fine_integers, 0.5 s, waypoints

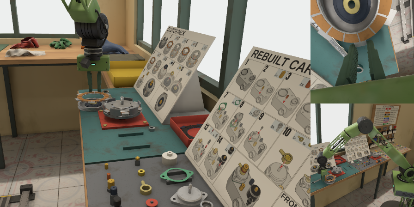R 881 280 835, 1 0 -100, -67 75 -1, 19. Base. Camera 185 -480 1154, 77 54 -33, 58 -81 4
88130,27953,83534,-11177,29259,-60,1939,0,0,0

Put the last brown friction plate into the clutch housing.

87024,22540,87557,-11235,29322,-67,0,-11,3,7
